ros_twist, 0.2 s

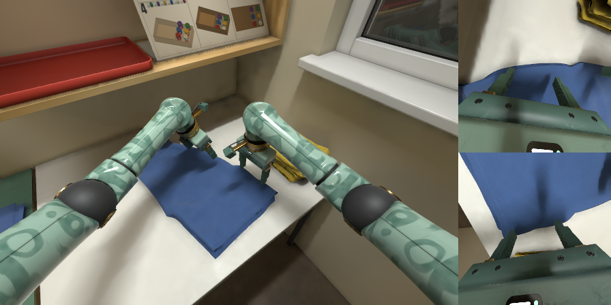R 562 -76 827, 0 -1 -100, 74 67 -1, 79. L 669 83 825, 27 -29 -92, -74 -68 0, 79. Base. Head 0 46. Camera 168 0 1322, 70 0 -72, 0 -100 0

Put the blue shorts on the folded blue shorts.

right_twist: {linear: {x: 0.001, y: 0.007, z: 0.000}, angular: {x: 0.00, y: 0.00, z: 0.00}}
right_gripper: {position: 0.079}
left_twist: {linear: {x: -0.034, y: 0.017, z: -0.002}, angular: {x: 0.04, y: 0.02, z: 0.00}}
left_gripper: {position: 0.079}
cmd_vel: {linear: {x: 0.000, y: 0.000}, angular: {z: 0.00}}
head: {pan: 0.00, tilt: 0.00}
